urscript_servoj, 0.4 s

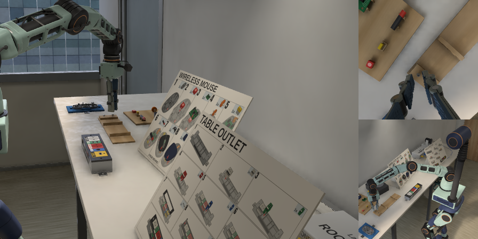R joints -36 70 31 46 -31 71 -85, 491 500 58, 0 -1 -100, -58 -81 0, 21. Torso joints 375. Base. Camera 142 -1212 502, 34 90 -27, 94 -34 3
servoj([-0.6318, 1.2164, 0.5382, 0.7996, -0.5434, 1.2329, -1.4839])
rq_move(216)
set_torso([0.375])
set_base([0.000, 0.000, 0.0000])

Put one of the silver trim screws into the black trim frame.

servoj([-0.6322, 1.2427, 0.5295, 0.8105, -0.5494, 1.1928, -1.4788])
